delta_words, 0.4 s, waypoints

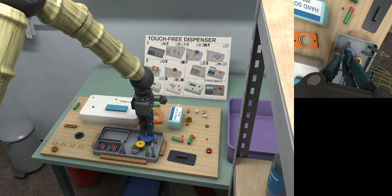R -62 769 851, 0 100 1, -24 1 -97, 8. Base. Camera 866, -5 59 80, 100 8 0

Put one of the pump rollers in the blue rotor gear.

R left 1 down 4 away 1 close 8 B501500500
